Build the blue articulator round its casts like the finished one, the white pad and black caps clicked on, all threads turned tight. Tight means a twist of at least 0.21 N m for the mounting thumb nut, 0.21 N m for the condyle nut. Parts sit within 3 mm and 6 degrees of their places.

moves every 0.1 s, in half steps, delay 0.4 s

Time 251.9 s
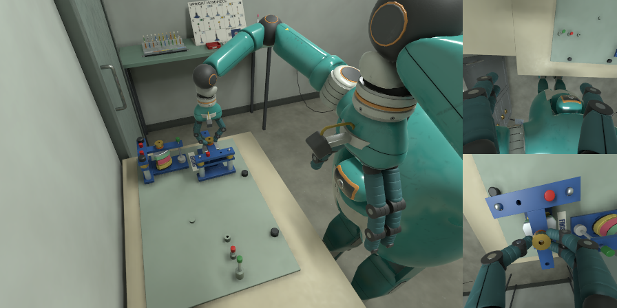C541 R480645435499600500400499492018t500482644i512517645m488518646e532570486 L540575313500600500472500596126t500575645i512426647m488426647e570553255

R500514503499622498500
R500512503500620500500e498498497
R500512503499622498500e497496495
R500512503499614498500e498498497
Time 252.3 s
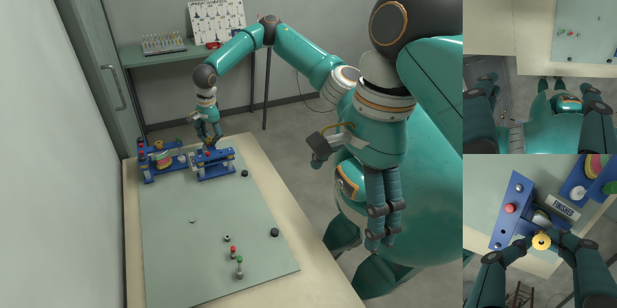C541 R480645435499600500431500572018t500482644i512517645m488518646e532570486 L540575313500600500472500596126t500575645i512426647m488426647e570553255

R501504502499574498500
R501498502502530499500
R501498502
R500498500500500500500t500521491i500485495m500481493
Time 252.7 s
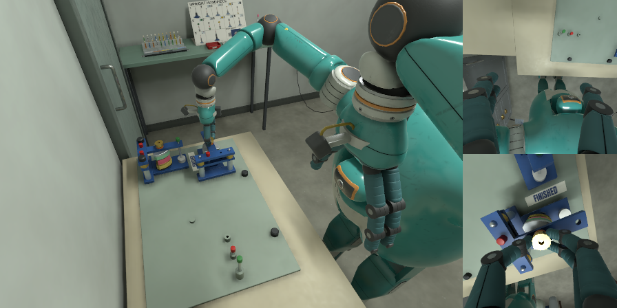C541 R479645435499600500512501599018t500482644i512517645m488518646e532570485 L540575313500600500472500596126t500575645i512426647m488426647e570553255

Rt500516494i500488497m500485495
Ri500488496
Rt500513495i500491497m500489496
R500498500500498500500t500505498i500497499m500496499
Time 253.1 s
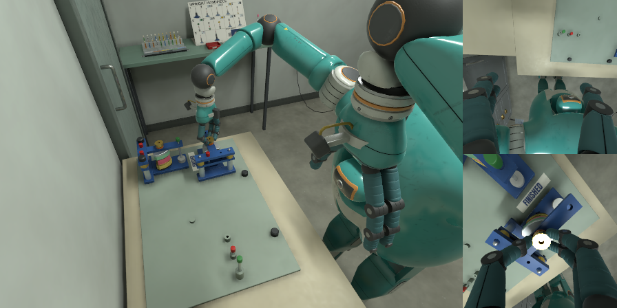C541 R479645435500600500544500590018t500482644i512518645m488518646e532569485 L540575313500600500472500596126t500575645i512426647m488426647e570553255

R500494500500494500500t500500499i500501500m500501500
R502494499500486500500t500498500i500502500m500502500
R502496499500472500500t500498500i500503500m500503500
R502500499500436500500t500498500i500503500m500503500
R502502499500402500500
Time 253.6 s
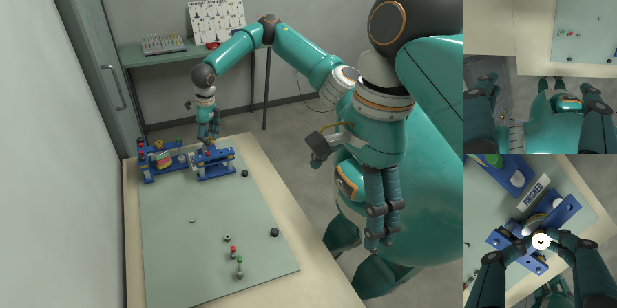C541 R479645435500600500543500590020t500481645i512518646m488519647e532569485 L540575313500600500472500596126t500575645i512426647m488426647e570553255

R503502500500388500500
R501502502500382500500
R501502502500382500500t500499500m500501500e502494499
R501500502502382499500t500498500i500501500
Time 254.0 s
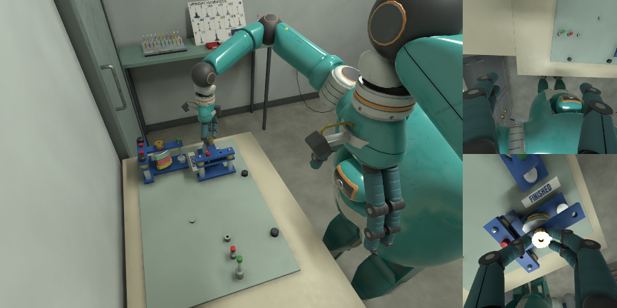C541 R479644435500600500509500600027t500478645i512522646m488522647e532569485 L540575313500600500472500596126t500575645i512426647m488426647e570553255

R501498502502382499500
R502502503502382499500
R501502502500382500500i500501500
R501500502500382500500t500499500
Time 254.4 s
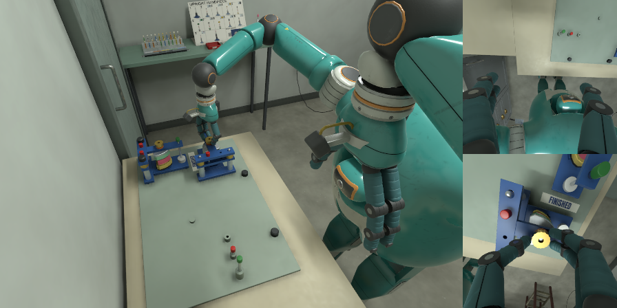C541 R480644435500600499431500572028t500477645i512522646m488523647e532570486 L540575313500600500472500596126t500575645i512426647m488426647e570553255

R500500503499382498500
R500500503499382498500
R498500501500382500500e503496500
R498500501500382500500
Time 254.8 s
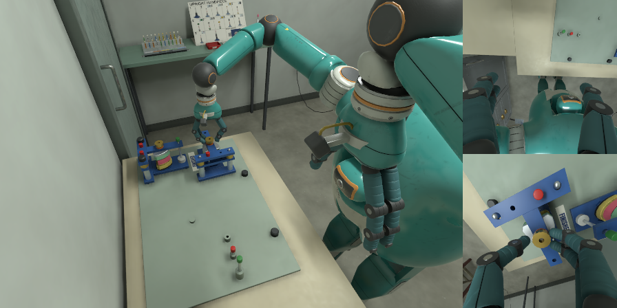C541 R480644435500600500400500494031t500476645i512523646m488524647e533570486 L540575313500600500472500596126t500575645i512426647m488426647e570553255

R498500501500382500500
R498502501500382500500
R497500500500382500500
R497500500500382500500
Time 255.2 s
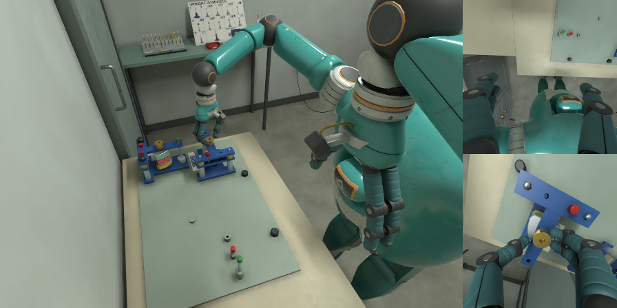C541 R480644436500600499440499420031t500475645i512524646m488524647e533570487 L540575313500600500472500596126t500575645i512426647m488426647e570553255

R497500500501380502500e497496495
R498502501501382502500
R499500498500382500500
R499502498502382499500
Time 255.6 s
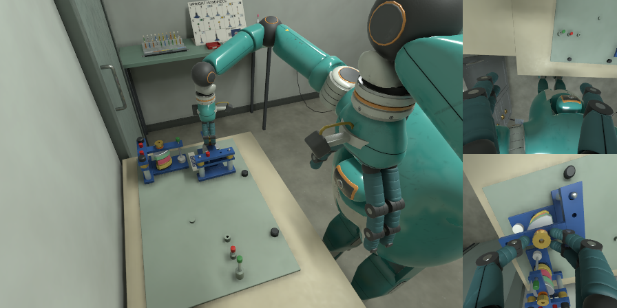C541 R479644436500600499522499403031t500475645i512524646m488524647e533571487 L540575313500600500472500596126t500575645i512426647m488426647e570553255

R498500497500382500500
R500500497500384500500
R500498497500384500500e498498497
R502500499500390500500
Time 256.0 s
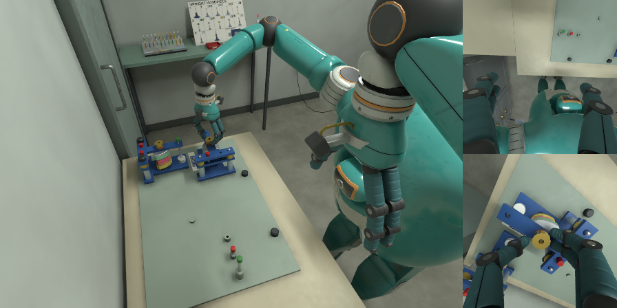C541 R479644436500600499589500455031t500475645i512524646m488524647e533571486 L540575313500600500472500596126t500575645i512426647m488426647e570553255

R500500500500428500500
hold
hold
hold
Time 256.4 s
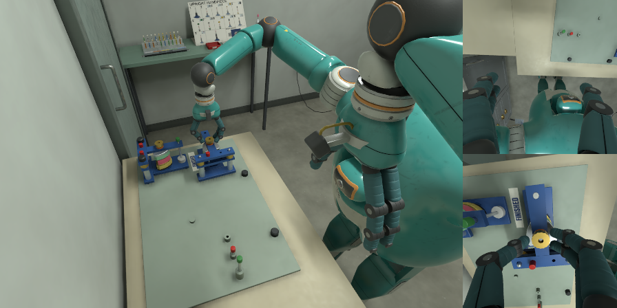C541 R479644435500600499593500537032t500475645i512524646m488524647e532571486 L540575313500600500472500596126t500575645i512426647m488426647e570553255

Rt500504500i500496500m500494499
hold
Ri500496501m500494500
Rt500504500i500496500m500501500
Rt500503499i500498499m500498499
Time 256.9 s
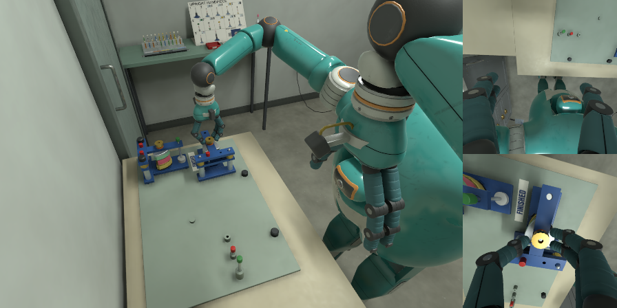C541 R479644435500600500583500556031t500475645i512524646m488524647e532571486 L540575313500600500472500596126t500575645i512426647m488426647e570553255

Rt500509497i500494497m500492497
Rt500510496i500492497m500489497
Rt500512495i500491497m500488496
R500504500t500515495i500490497m500487496
R500512500t500516494i500489496m500486495
R500516500500526500500t500517493i500488496m500485495
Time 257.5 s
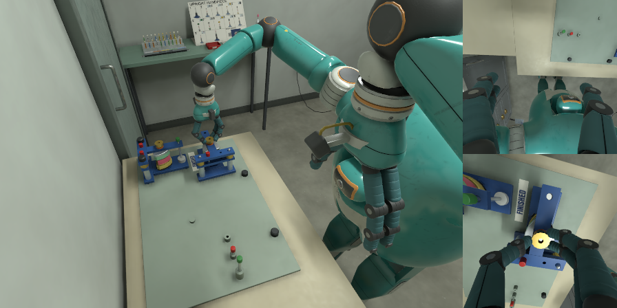C541 R479644435500600500583500556021t500480645i512518646m488519646e532571486 L540575313500600500472500596126t500575645i512426647m488426647e570553255

R500518503500572500500t500519492i500486495m500483494
R500516503500608500500t500521491i500484495m500481493
R501516504499620498500t500523489i500483494m500480492e499500498
R501514504499622498500e502494499
R501512504500622500500
